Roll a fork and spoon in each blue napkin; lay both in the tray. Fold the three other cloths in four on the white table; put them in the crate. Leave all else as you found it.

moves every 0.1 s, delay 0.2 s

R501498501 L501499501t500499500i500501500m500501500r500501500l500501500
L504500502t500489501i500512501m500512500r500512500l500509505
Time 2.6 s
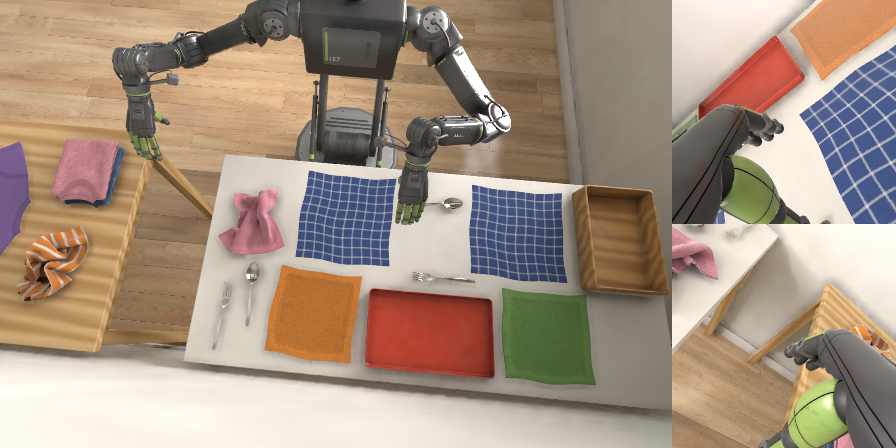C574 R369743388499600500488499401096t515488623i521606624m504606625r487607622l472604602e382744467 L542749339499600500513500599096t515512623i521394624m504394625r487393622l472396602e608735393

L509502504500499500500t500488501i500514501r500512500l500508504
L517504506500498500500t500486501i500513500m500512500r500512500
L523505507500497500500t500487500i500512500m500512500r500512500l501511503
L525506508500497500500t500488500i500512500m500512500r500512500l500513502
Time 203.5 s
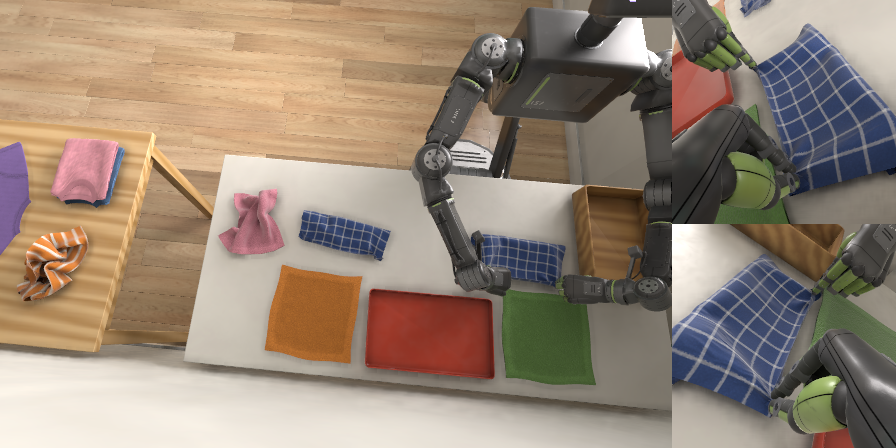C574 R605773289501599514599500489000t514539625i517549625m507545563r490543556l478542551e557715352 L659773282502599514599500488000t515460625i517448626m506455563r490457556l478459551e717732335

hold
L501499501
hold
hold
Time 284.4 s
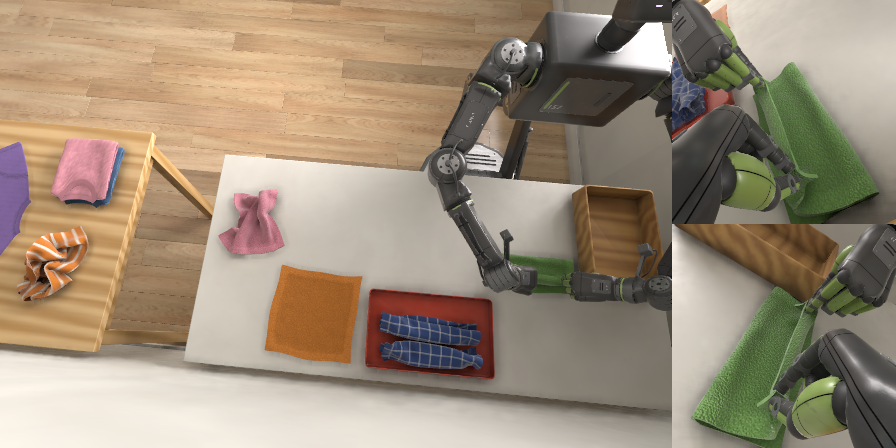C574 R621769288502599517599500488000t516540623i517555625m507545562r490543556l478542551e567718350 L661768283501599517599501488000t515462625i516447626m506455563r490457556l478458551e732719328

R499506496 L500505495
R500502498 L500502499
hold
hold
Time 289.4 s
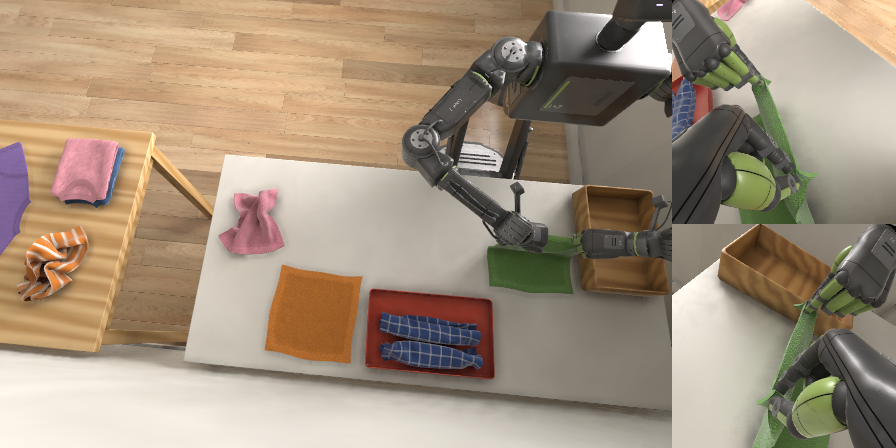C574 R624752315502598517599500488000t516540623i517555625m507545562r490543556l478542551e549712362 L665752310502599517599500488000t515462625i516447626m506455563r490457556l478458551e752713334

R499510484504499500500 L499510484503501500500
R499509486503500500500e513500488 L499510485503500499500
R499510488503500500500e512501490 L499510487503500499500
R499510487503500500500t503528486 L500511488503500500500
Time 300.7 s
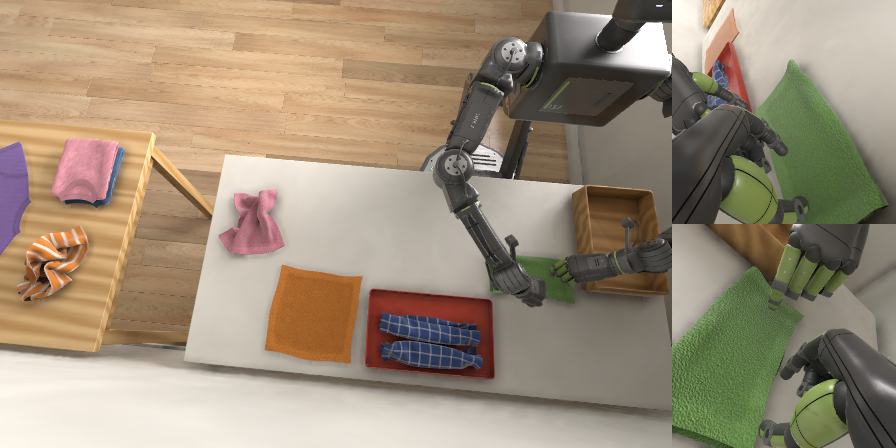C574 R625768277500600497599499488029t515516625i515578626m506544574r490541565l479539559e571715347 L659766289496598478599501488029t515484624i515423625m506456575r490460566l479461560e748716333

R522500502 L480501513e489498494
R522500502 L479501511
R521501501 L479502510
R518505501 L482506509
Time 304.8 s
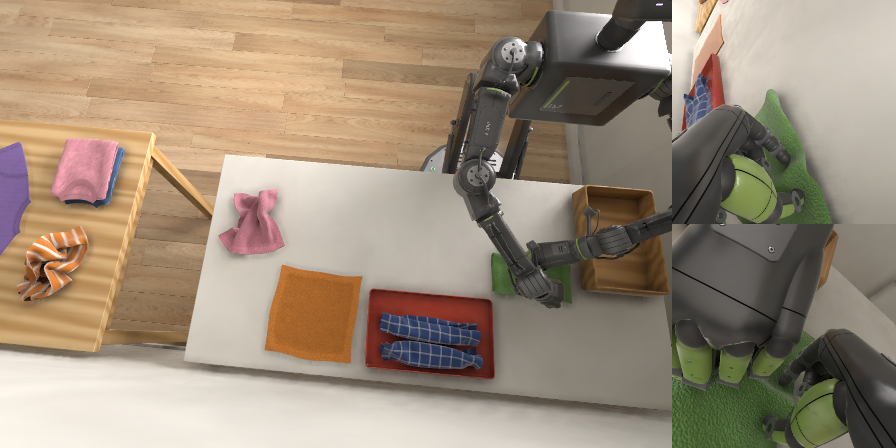C574 R642777278500600500599500489018t515522625i515567626m507544574r490541565l479539559e584720343 L644778299496597476599502488015t514475625i515433626m507456574r490460566l479461560e740721331

Rt500506500i501492500 Lt501495500i501506499
Rt500505500i501494500 Lt501496500i500502499
Rt500505500i501492500 Lt501496500
Rt500507500i501491499 Lt501495500
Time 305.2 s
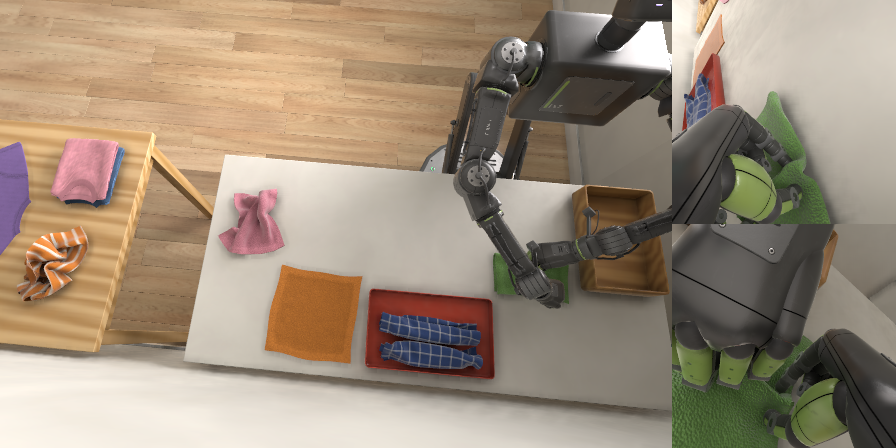C574 R642777277500600500599500489010t515527625i515560626m507544574r490541565l479539559e584720343 L644778298495597476599502488008t514471624i515439626m507456574r490460566l479461560e740721331

Rt500508499i500496498 Lt502495500
R498504502t501510498i502488497 Lt502494500i500501500
Rt502522493i504476491m500500497r500500498l500500498 L501505501t502494500
Rt504532487i507465483r500500497 Lt502493500
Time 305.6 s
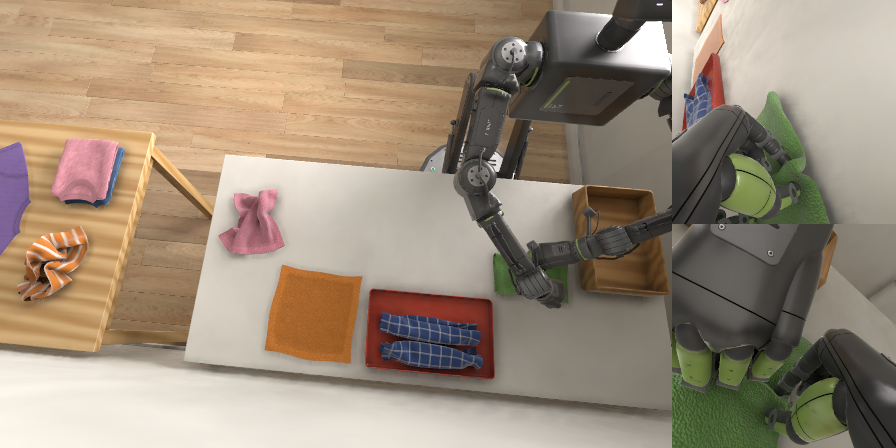C574 R642777277500600500599500489007t515528626i516557627m506544574r490541565l479539559e584720343 L644778298496597476599502488005t513468625i515438626m506456575r490460566l479461560e740721331

R498503501t504535484i507464480m500500497l501500497 L501504501t502496499
Rm500500497r500500497 Lt503485495i502514496m500500498r500500499l500500499
Rt504534485m500500497r500500497l501501498 L501504501t505474489i505526490m500500497r500500497l501500497
R499504501m500500497l501501498 Lt506466484i507533484m500500497
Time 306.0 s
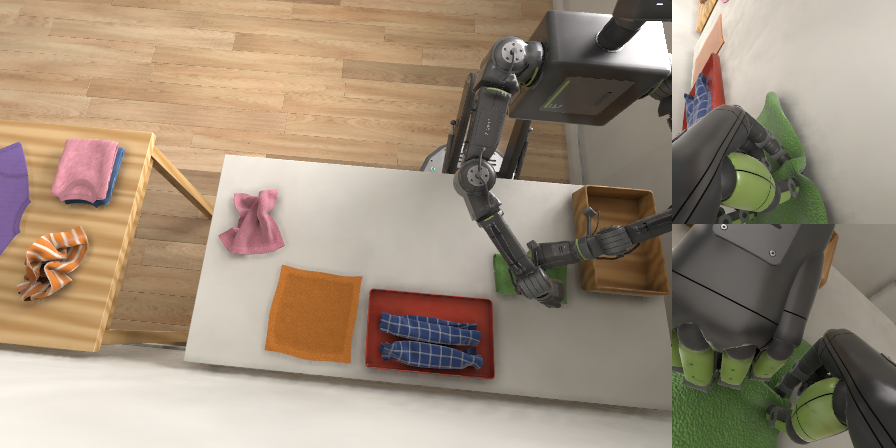C574 R642777278500600500599500489002t515531625i517553626m507544571r490541563l479539557e584720343 L644778298496597476599501488002t513465625i515438626m506456575r490460566l479461560e740721331

Rt504534485m500500497r500500497l500500498 Lm500500497r500500497l501499497
Ri507465480m500500497l500500498 Lm500500497r500500497l501500497
Rm500500497r500501497l500500498 Lm500500497r500500497l500500498
Rm500500497l500501498 Lm500500497r500500497l500500498
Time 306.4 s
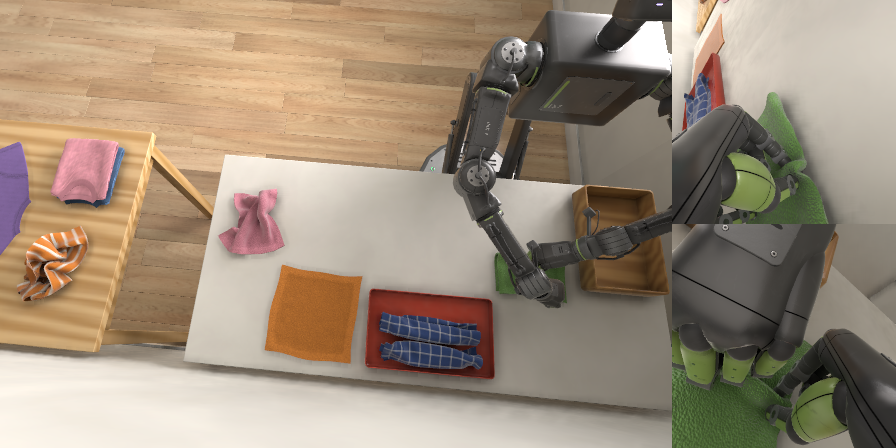C574 R642777278500600500599500489001t515532625i517553626m507544568r490541560l479540554e584720343 L644778298496597476599502488000t514461624i516443625m507456571r490460563l479461557e740721331

R498502501 L501502502m500500497r500500497l500500498
R498499501m500501498r500501499l500501499 L501499502m500500497l500499498
R498494500500501500500l500501499 L501494502m500500497r500499498l500499498
R498488500r499501499 L500488502m500500497
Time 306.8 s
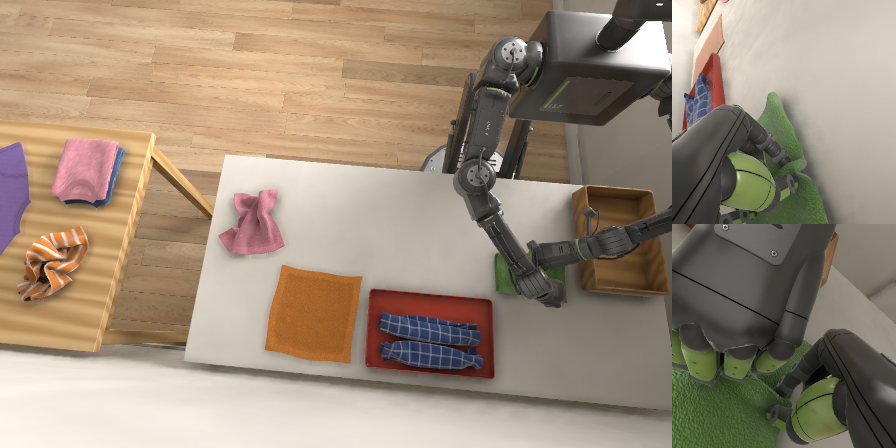C574 R642777278500600500599500489001t515532625i517553626m507544564r490541557l478541552e584720343 L644778298496597476599501488000t514461624i516443625m507456567r491460559l479460554e740721331

R499484501r499501499 L500483502r499499499l500499499
R500482501 L500482502500501499500m500499498r499499499l500499499
R500482501t504534485 L500482502
R500483501 L499483503r500499499
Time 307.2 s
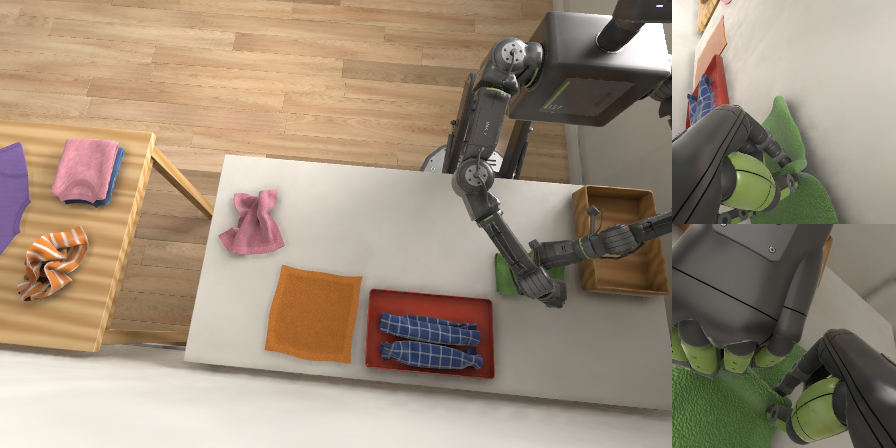C574 R642773277500600501599500488002t515532625i517552626m507545563r490542556l478542551e583718343 L644774298496597477599501488000t514460624i516443625m507456564r490459557l479459552e740719331

R500483501 L500483502r500499499
R501483501 L501483502
R501482502 L501483502r500499499
R501482502 L500483502
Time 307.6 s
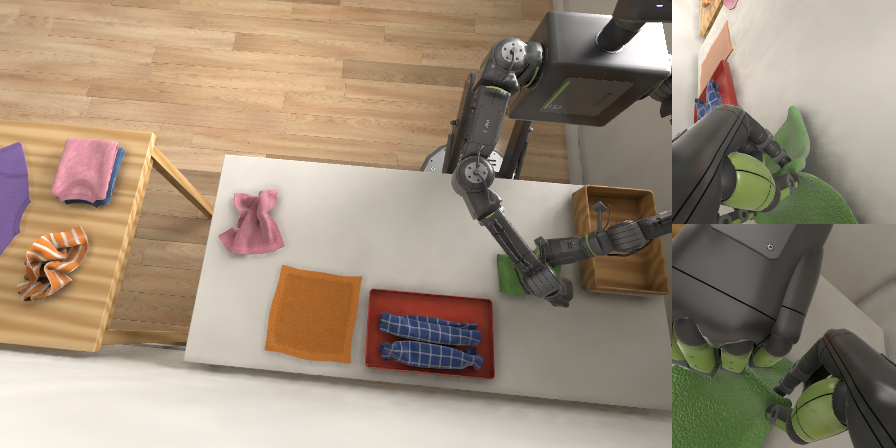C574 R642766278500600500599500488002t515532625i517552626m507545563r490543556l478542551e581714342 L645766299497597476599500487000t514460624i516443625m507455563r490458556l478459551e741715330

R500483501 L500483502
R501484502e500489499 L501483502
R501483502 L501483502e501490499
R501482502 L501483502e501489499
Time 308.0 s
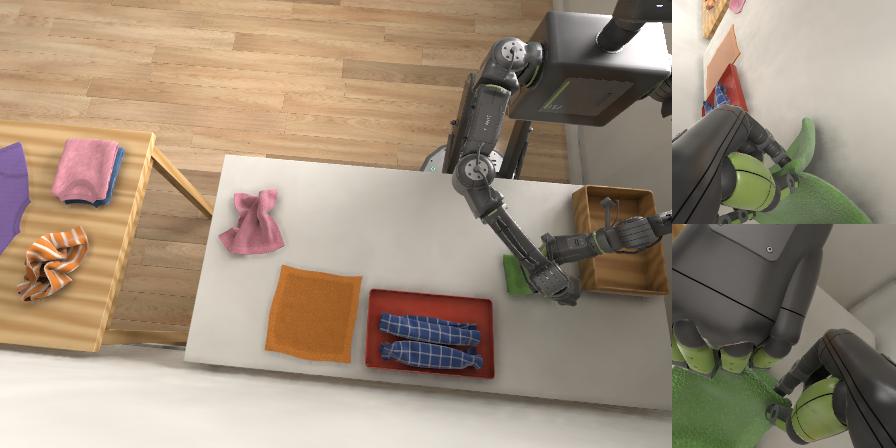C574 R642760278500600500599500488002t515532625i517552626m507545563r490543556l478542551e581712342 L645760299497597477599500487000t514460624i516443625m507455563r490457556l478459551e741713330

R501485502 L501485502
R501489501 L501489502
R500492501 L500492501
hold
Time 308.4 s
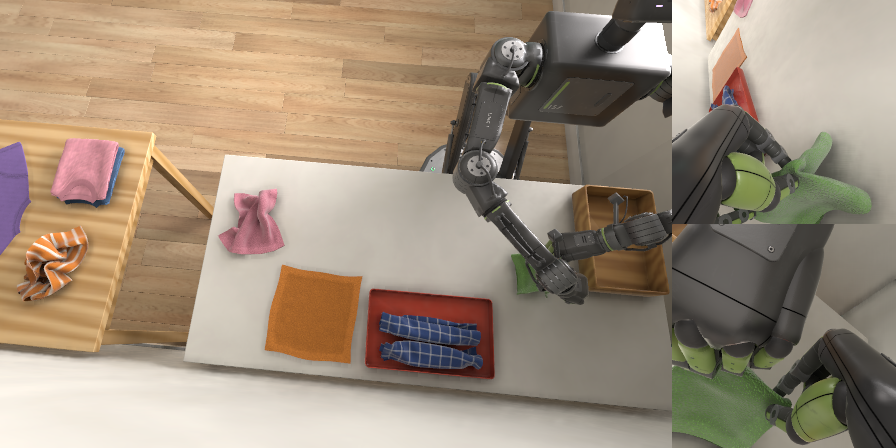C574 R643753278500600500599500488002t515532625i517552626m507545563r490543556l478542551e580707342 L645753299497597477599500487000t514460624i516443625m507455563r490457556l478459551e742709329

hold
R500499501
L500499502
hold
